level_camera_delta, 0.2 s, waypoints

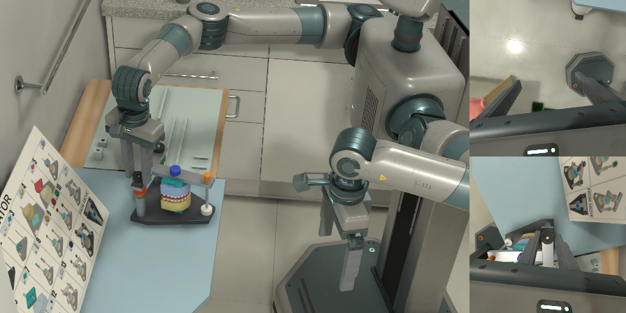R -191 1175 1293, 0 100 0, -88 0 47, 36. L 224 1065 954, 0 100 0, -19 0 98, 128. Base. Camera 1319, 2 65 76, 100 -3 0

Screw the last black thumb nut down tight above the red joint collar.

R500500500500500500464 L500500500500500500500 B500500500
